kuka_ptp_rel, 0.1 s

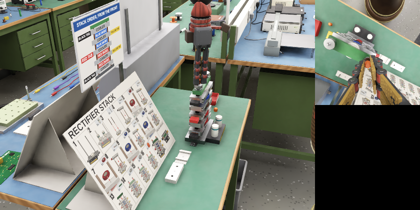R joints 17 24 28 96 0 32 -27, 555 -159 255, -1 0 -100, -18 98 0, 14. Torso joints 425. Camera 665 861 703, 3 -88 -48, -100 -2 -2

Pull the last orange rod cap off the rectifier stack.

PTP_REL {A1 -0.15, A2 -1.03, A3 -0.25, A4 0.54, A5 -0.25, A6 0.58, A7 0.61}
GRIP(0.1)
